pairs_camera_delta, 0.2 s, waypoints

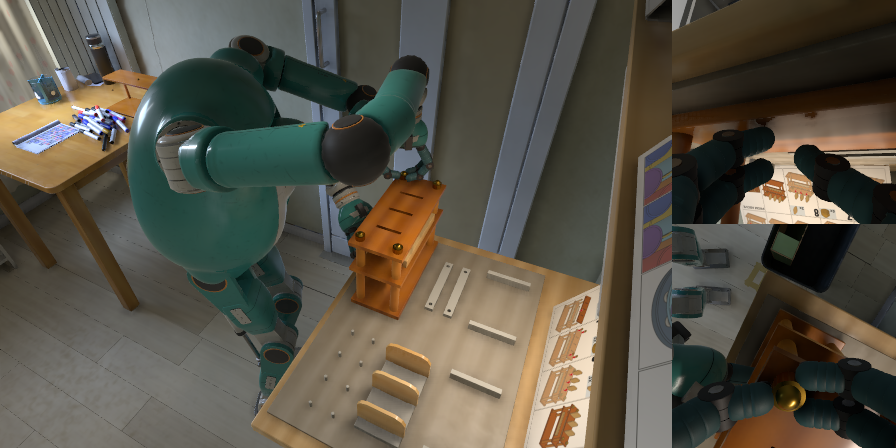R 147 -100 961, 5 74 67, 100 -6 -1, 10, tips 0 -14 128, 12 15 130, -12 13 130. L 100 82 977, 47 87 -11, 83 -40 40, 12, tips 0 15 145, 12 -14 146, -12 -14 147. Base. Camera 753, -5 -75 -66

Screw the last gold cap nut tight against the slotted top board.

R: position x=+0 y=-1 z=+1 rotation rx=+1.6 ry=+21.8 rz=+19.8 grip=-10 thumb thumb_x=+0 thumb_y=+6 thumb_z=-3 index index_x=+0 index_y=-7 index_z=-3 middle middle_x=+0 middle_y=-5 middle_z=-2 | L: position x=+0 y=+3 z=+3 rotation rx=+0.4 ry=-0.1 rz=+0.1 grip=+3 thumb thumb_x=+0 thumb_y=+0 thumb_z=+0 index index_x=+0 index_y=-5 index_z=+2 middle middle_x=+0 middle_y=+0 middle_z=+0 | base forward=+0 left=+0 turn_left=+0.0
